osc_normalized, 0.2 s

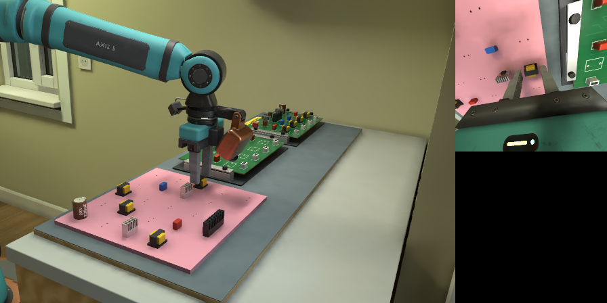R 660 127 49, 0 0 -100, 15 99 0, 37. Camera 975 -674 409, -29 90 -33, 95 32 5

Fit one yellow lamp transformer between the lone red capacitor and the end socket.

[0.001, 0.001, -0.029, 0.000, 0.000, 0.000, 0.32]
